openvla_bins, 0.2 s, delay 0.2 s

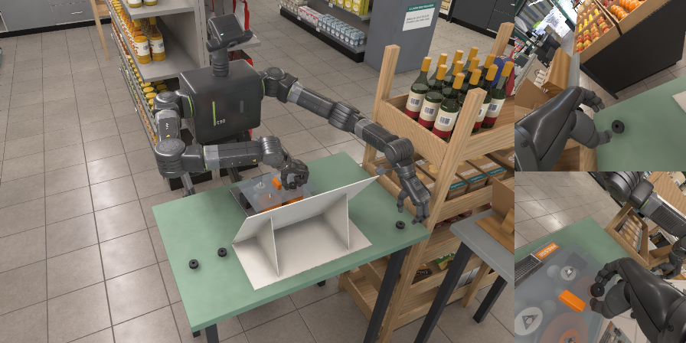R 124 46 1369, 1 78 62, 85 -33 41, 33, tips 15 23 124, 24 71 125, 7 71 125, -10 40 65, -22 39 59. L 501 143 1293, 1 78 62, -57 -51 65, 45, tips 15 -17 124, 23 -76 126, 6 -77 126, -10 -40 66, -22 -39 60. Base. Camera 992, -1 -78 -63

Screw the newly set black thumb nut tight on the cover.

128 128 128 127 63 76 87 128 128 128 128 128 128 128 128 128 128 128 128 128 128 128 128 128 128 128 128 128 118 128 128 128 128 128 128 128 128 128 128 128 128 128 128 128 128 128 128
